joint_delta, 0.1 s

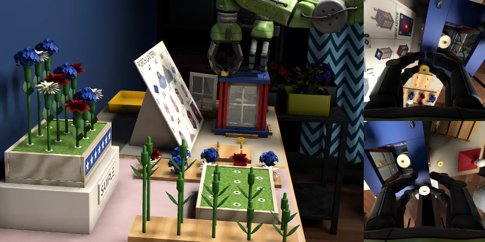R joints -18 -7 85 28 133 127 -109, 532 -61 201, 7 -1 -100, -15 -99 0, 23, tips 19 -20 147, 18 19 147, -18 18 146, -18 -18 146. L joints -14 40 19 50 132 137 154, 641 45 202, 1 -7 -100, -98 -18 0, 2, tips 18 11 144, 18 -7 143, -18 -17 146, -18 18 146. Torso joints 829. Base. Camera 620 1903 537, 8 -96 -26, -100 -9 3

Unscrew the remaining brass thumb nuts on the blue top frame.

R499495503505500497499507t500497500i500504500m500498498r500502497 L500496503503499501500525t500512503i500484504m500494501r500505501 B500500500
